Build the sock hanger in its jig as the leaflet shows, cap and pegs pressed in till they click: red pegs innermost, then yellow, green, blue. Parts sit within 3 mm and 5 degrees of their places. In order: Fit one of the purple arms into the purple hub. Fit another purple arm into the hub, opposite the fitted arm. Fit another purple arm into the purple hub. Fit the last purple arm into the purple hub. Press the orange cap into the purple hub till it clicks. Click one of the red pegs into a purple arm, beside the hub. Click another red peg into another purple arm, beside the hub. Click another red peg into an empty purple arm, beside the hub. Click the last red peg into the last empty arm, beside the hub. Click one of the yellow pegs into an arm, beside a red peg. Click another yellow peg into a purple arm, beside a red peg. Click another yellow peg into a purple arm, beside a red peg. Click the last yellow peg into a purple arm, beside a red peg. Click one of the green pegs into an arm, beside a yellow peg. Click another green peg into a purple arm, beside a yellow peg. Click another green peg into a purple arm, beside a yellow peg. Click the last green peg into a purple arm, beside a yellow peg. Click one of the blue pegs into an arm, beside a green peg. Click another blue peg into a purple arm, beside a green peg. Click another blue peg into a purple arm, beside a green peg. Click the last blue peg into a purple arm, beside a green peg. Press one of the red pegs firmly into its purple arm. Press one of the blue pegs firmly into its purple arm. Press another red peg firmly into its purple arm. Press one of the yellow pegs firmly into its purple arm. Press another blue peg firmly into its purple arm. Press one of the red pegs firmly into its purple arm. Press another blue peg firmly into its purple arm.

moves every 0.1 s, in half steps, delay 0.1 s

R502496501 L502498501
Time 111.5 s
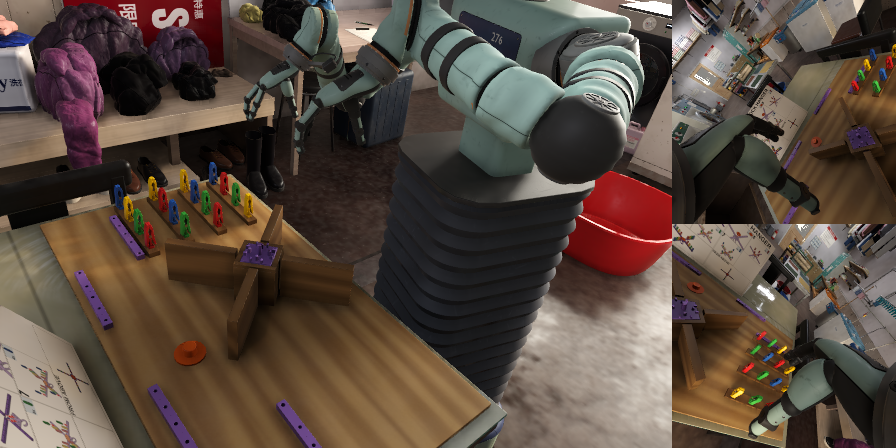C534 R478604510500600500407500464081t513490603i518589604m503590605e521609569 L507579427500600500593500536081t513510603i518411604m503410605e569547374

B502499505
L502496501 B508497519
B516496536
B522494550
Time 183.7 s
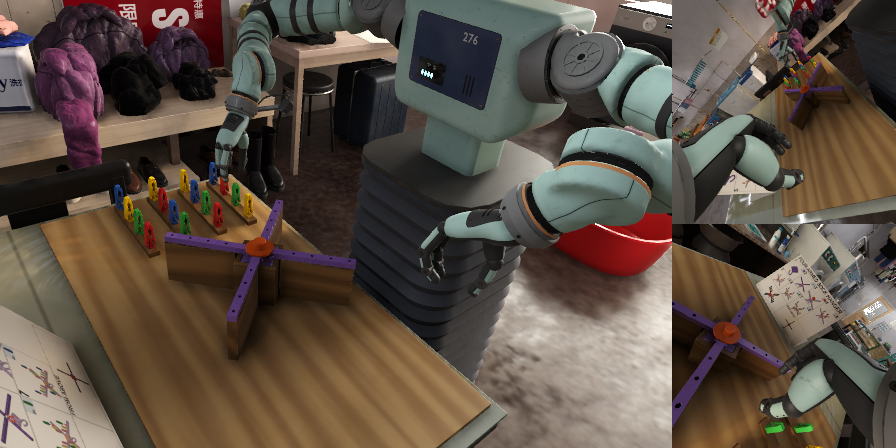C534 R460623477502600499451500413024t513512605i513561606m505537562e466568570 L545590364500600501585501447031t512482604i518439605m504438605e632548372

R460564568500540503500t500504499i500492498m500500499
R464568564502538504500t499503500i499499500m501500500
R470570553503532503500t500505500m500500501
R477568541502524501500t500501500i500501500m500500501
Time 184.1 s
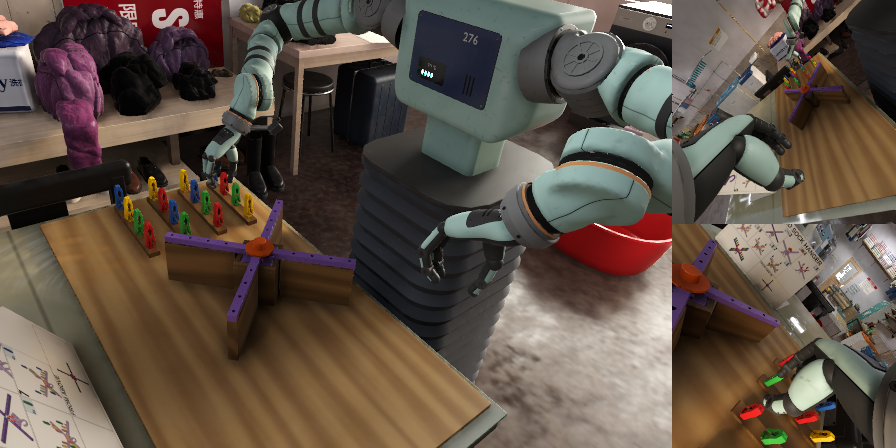C534 R451638492500600499427500432017t513517604i513557605m506536562e473573579 L545590364500600501585501447031t512482604i518439605m504438605e632548372

R488552524500514500500t500503500i500501500
R495532509502506501500t500502500
R500516503
R502506501
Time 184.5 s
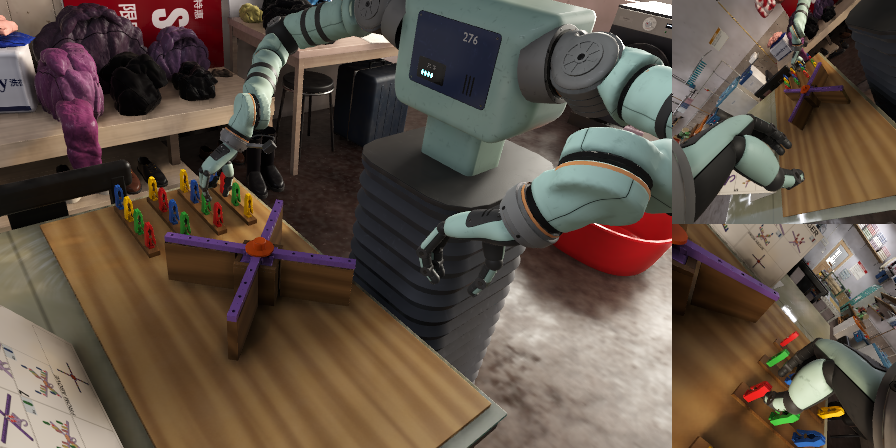C534 R449649496500600500421500439015t513520604i513558605m505536563e477579580 L545590364500600501585500447031t512482604i518439605m504438605e632548372

R502502501
hold
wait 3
R500498500
hold
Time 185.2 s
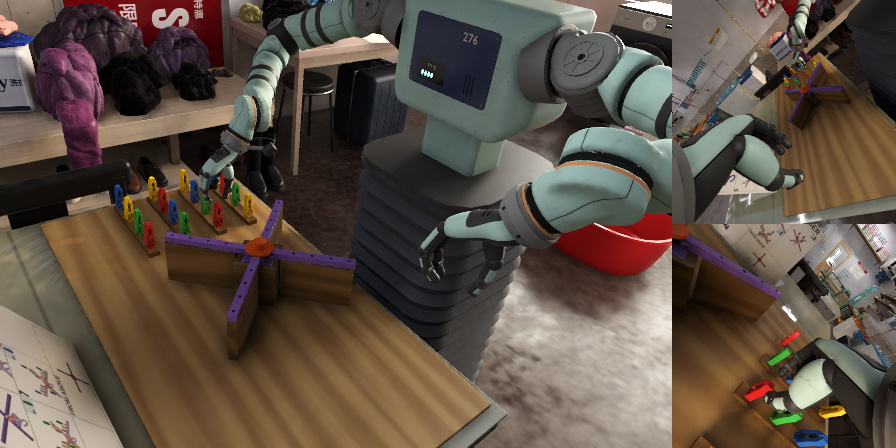C534 R449649496500600500421500439015t513520604i513558605m505536563e477580580 L545590364500600501585500447031t512482604i518439605m504438605e632548372

hold
R502504501
R500514500
R500522500
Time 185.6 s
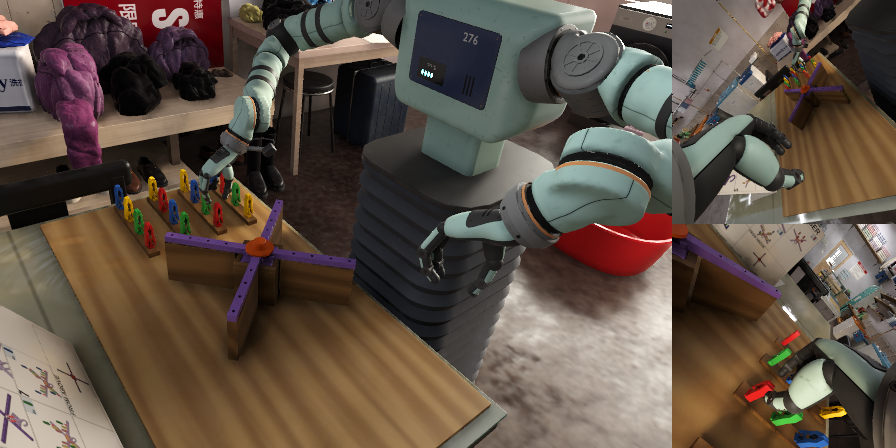C534 R449650496500600500421500439015t513520604i513558605m505536563e478581580 L545590364500600501585501447031t512482604i518439605m504438605e632548372

R502524501t500502500i500497500
R502520501t500505500i500495500
R502514501i500495500
R502506501t499504500i500495500
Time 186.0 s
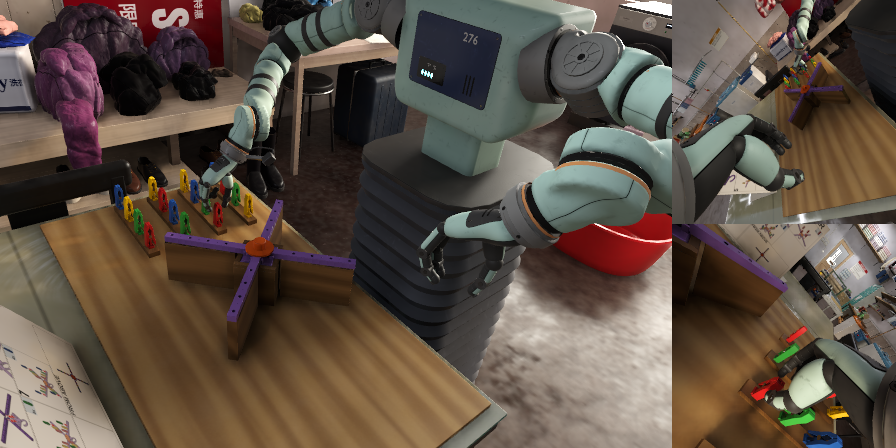C534 R448656496500600500421500439012t513522604i513556605m505536563e479584579 L545590364500600501585501447031t512482604i518439605m504438605e632548372

R502502501t500504500i501495500
Rt500504500i501494500
Rt500503499i500497499m500500499
Rt501507498i501493497m500500498
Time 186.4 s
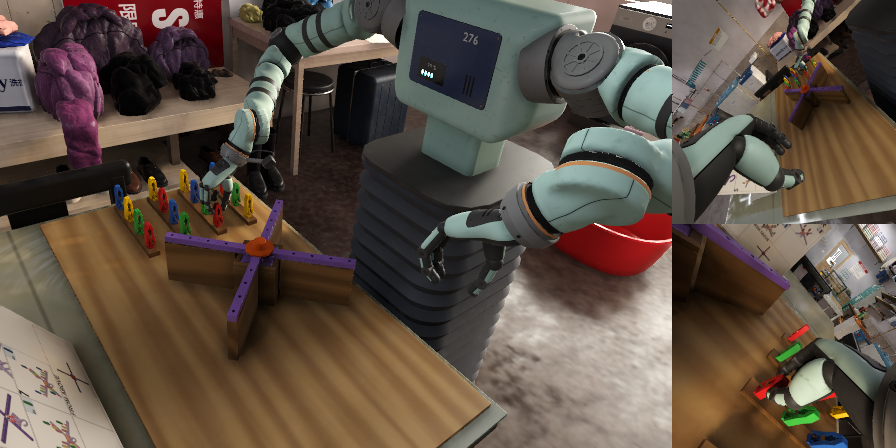C534 R448657496500600500421500439007t513525605i513552606m505536563e479585578 L545590364500600501585501447031t512482604i518439605m504438605e632548372

Rt501511496i501490496m500500497
hold
Rt501511497i502490497m500500497
R502492501t501509497i502491497
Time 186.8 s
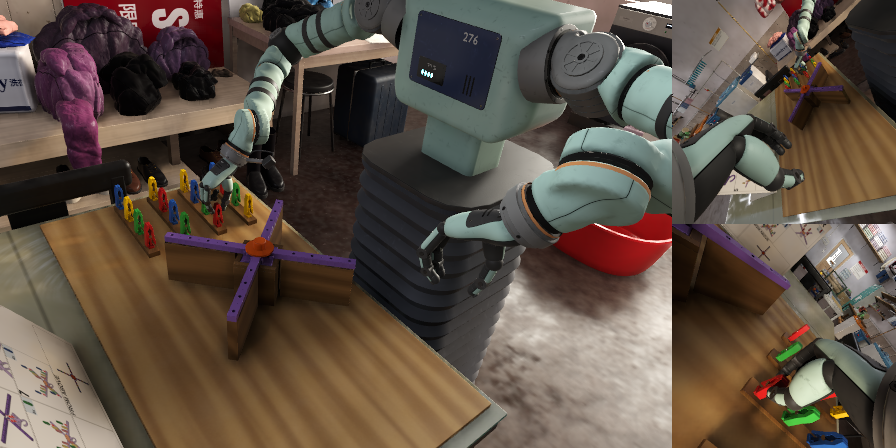C534 R448657496500600500421500439005t513526604i513551605m505537560e479585578 L545590364500600501585501447031t512482604i518439605m504438605e632548372

R503480503t501509498m500500497
R505464497t501508498i501492497
R513446488498494499500m500500497
R526434473498486499500t501508498i501493498
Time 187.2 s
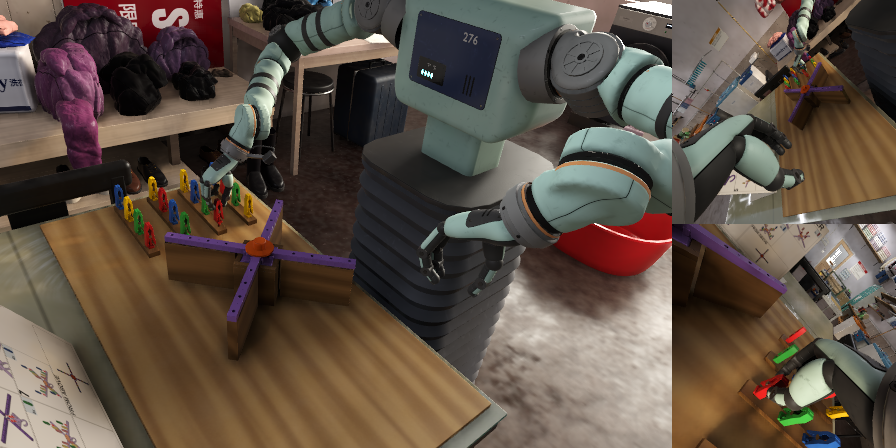C534 R449653495500600500421500439006t513525604i514551605m505537557e478583579 L545590364500600501585501447031t512482604i518439605m504438605e632548372

R542430454500480500500i501493498m500500498
R554434444500474500500t501507498m500501498
R561442436500470500500
R564450431500468500500
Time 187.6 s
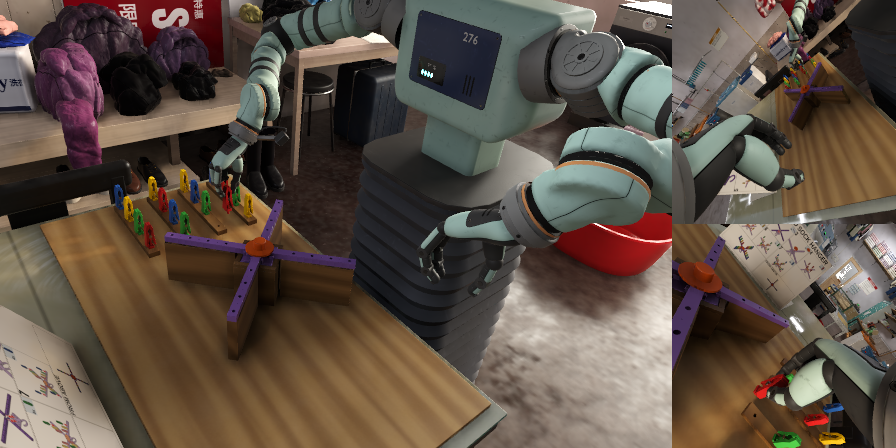C534 R457638486500600500431500428006t513526604i514551605m506537554e474579576 L545590364500600501585500447031t512482604i518439605m504438605e632548372

R567456428500468500500e473510442
R566462427498468499500e474512432
R567466426498466499500e478516428
R570472425500466500500e483518422
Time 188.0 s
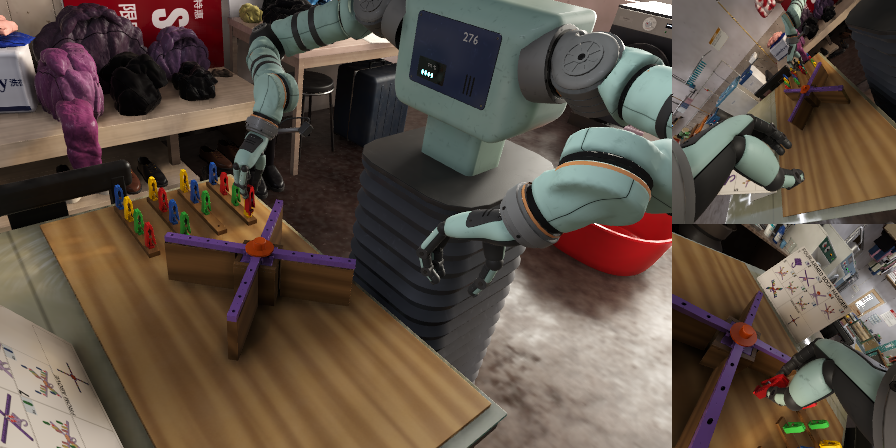C534 R472629470499600500451499413006t513526604i514551605m506538553e468581563 L545590364500600501585500447031t512482604i518439605m504438605e632548372

R571478427500466500500e488516416
R570488428498466499500e492518417
R564500431497468500500
R549508447498474499500
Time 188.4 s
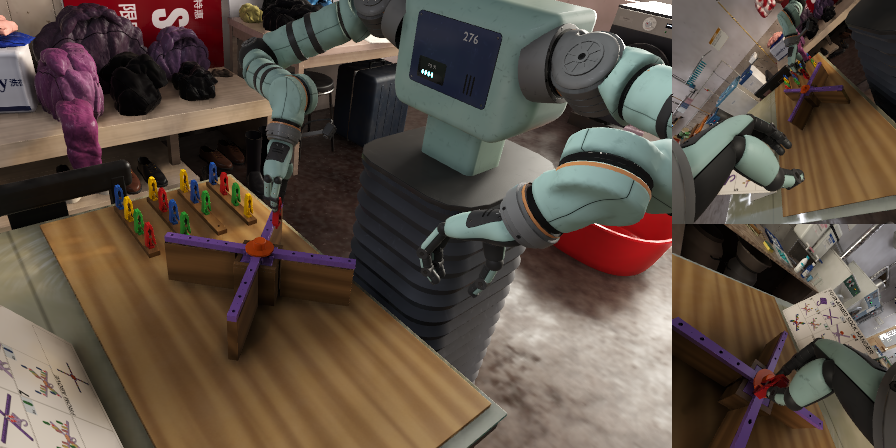C534 R487625453499600500476499403006t513526604i514551605m506538553e466586545 L545590364500600501585500447031t512482604i518439605m504438605e632548372

R529514470498484499500
R515514489
R506508500
R500504503
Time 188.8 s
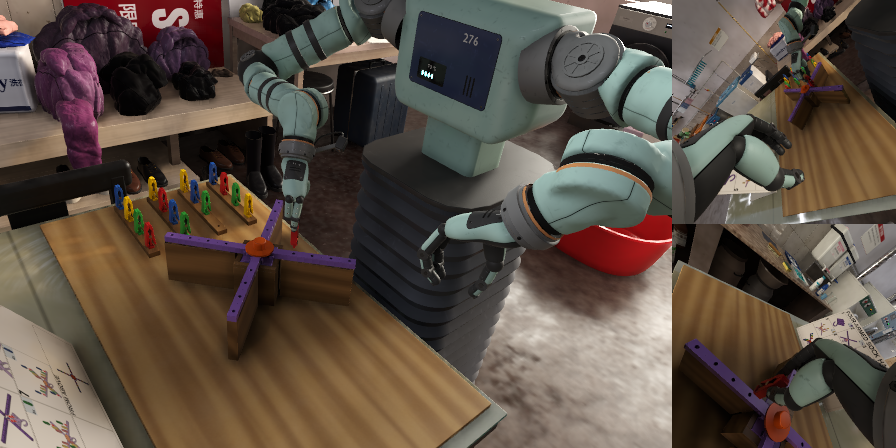C534 R495628444499600499489499401006t513526604i514551605m506538553e467589535 L545590364500600501585501447031t512482604i518439605m504438605e632548372

hold
hold
hold
R500498503
hold
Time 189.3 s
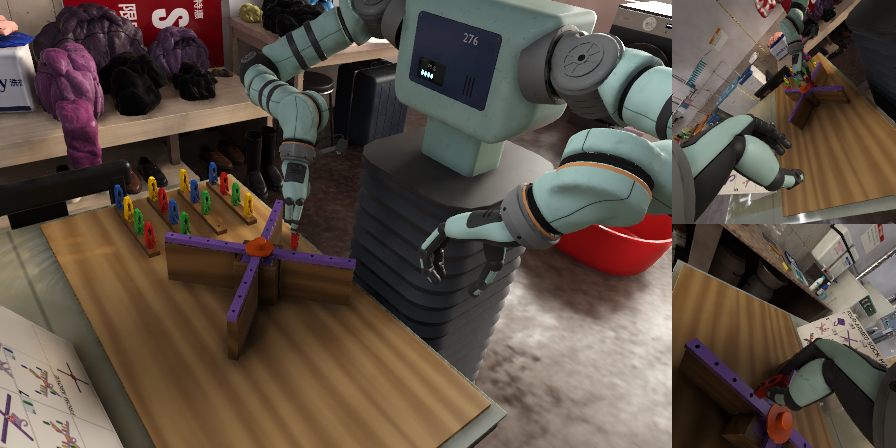C534 R495629444499600499489499401006t513526604i514551605m506538553e467590535 L545590364500600501585501447031t512482604i518439605m504438605e632548372

R500498506
hold
hold
R500498503i500494498m500500501
hold
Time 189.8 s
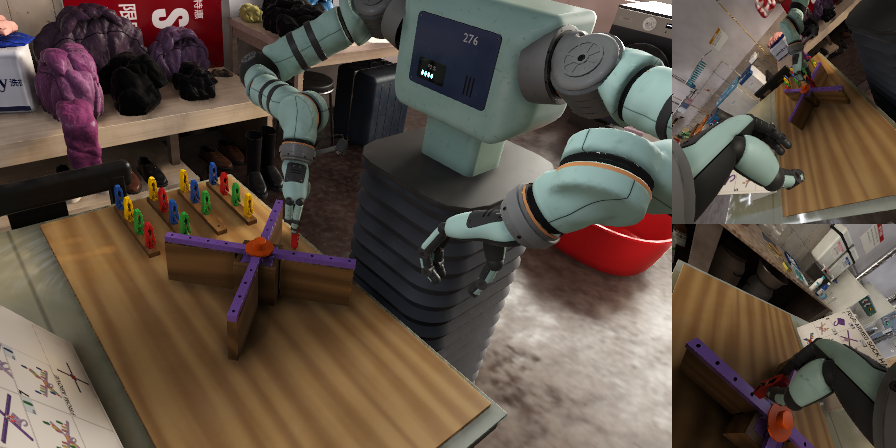C534 R495629444499600499489499401006t513526604i514551605m506538553e467590536 L545590364500600501585501447031t512482604i518439605m504438605e632548372

R500498503
R499502504499500502500
R500506506497502503500
R502506504
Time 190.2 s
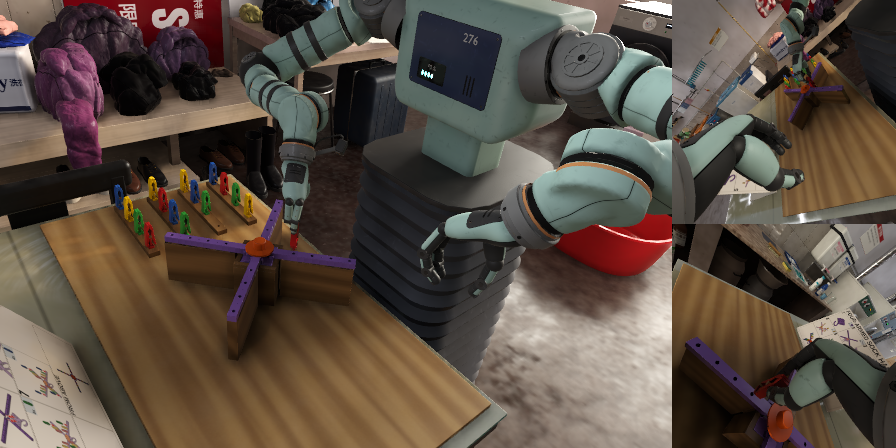C534 R495630444499600498489498401006t513526604i513551605m506538554e468590536 L545590364500600501585501447031t512482604i518439605m504438605e632548372

R500506503
R500504503
R500502503
hold
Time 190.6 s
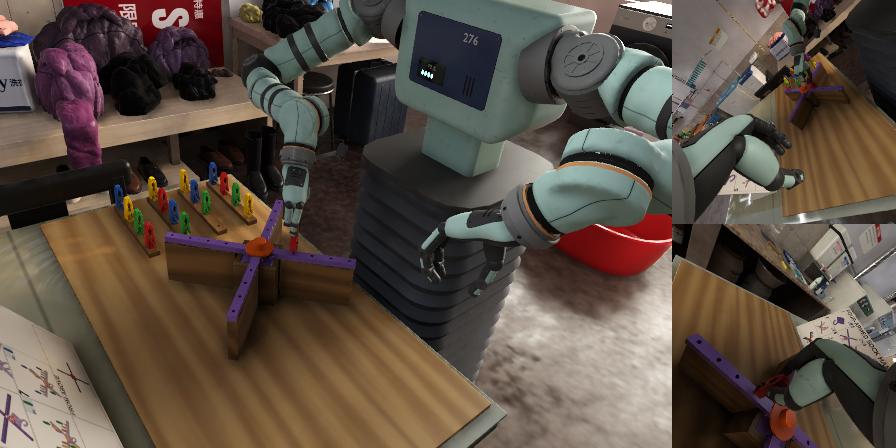C534 R495632445498600498488498401005t513526604i513551605m506538554e468591537 L545590364500600501585501447031t512482604i518439605m504438605e632548372

hold
hold
R500500503499498502500t501511497i502488496
R502502504497494503500t502520492i504480491
R502504504t503525489i505475488
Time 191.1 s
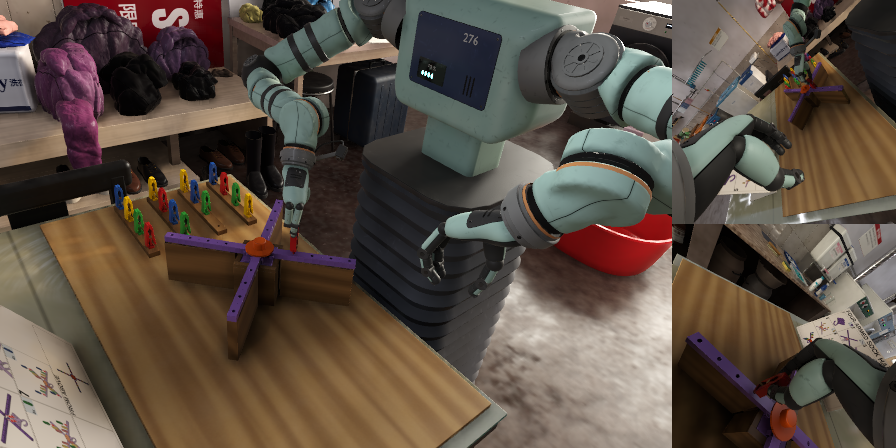C534 R495632445497600497489497401003t514528604i513549605m506538554e469592537 L545590364500600501585501447031t512482604i518439605m504438605e632548372

R500508503m500500499
R499512504
R499514504t502523490i505475487
R500514503t502522490m500500499
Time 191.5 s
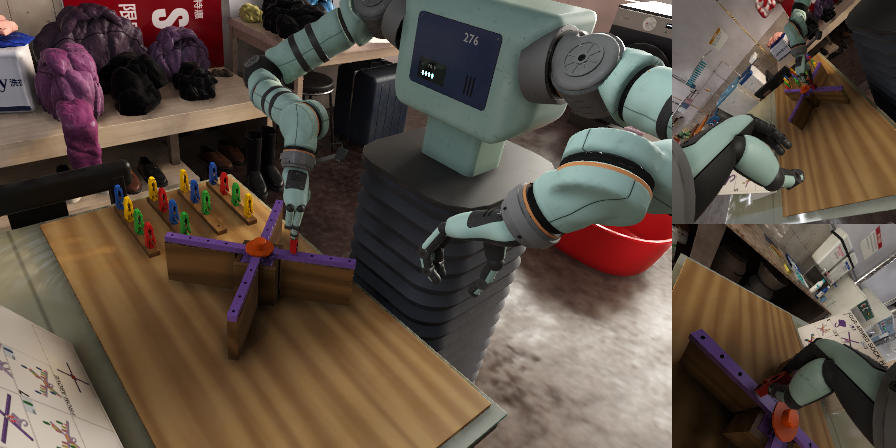C534 R495634445497600497490496401001t514530603i513550605m506538553e469592538 L545590364500600501585501447031t512482604i518439605m504438605e632548372

hold
hold
R500504503t501516494i503481492
R500500503t500505498i501494498
